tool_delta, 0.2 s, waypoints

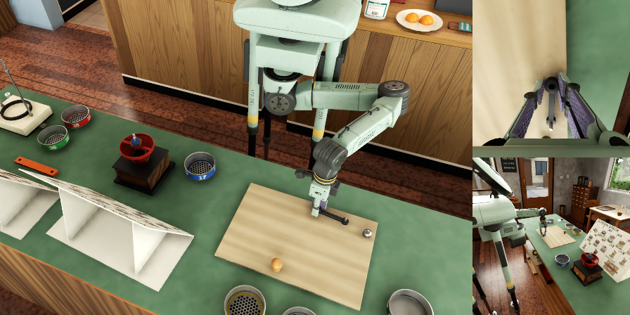R 231 983 686, 0 100 0, 48 0 88, 24. Base. Camera 1812, -2 74 68, 100 2 0

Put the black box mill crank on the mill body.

R501500473500500500488 B500500500
